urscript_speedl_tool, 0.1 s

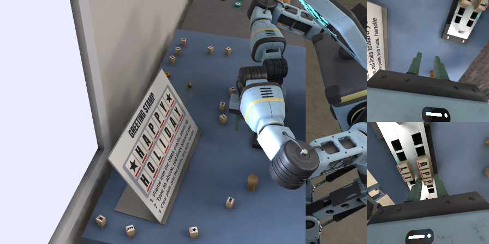R 331 992 1083, 0 100 -1, -97 1 23, 32. L 220 906 917, 0 100 0, 98 0 -22, 32. Base. Camera 1033, 2 69 72, 100 -2 0

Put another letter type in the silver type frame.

speedl(in_tool([-0.016, 0.010, -0.138, 0.00, 0.00, 0.00]), a=5) # right
rq_move(181) # right
speedl(in_tool([0.000, 0.000, 0.000, 0.00, 0.00, 0.00]), a=5) # left
rq_move(181) # left
set_base([0.000, 0.000, 0.00])
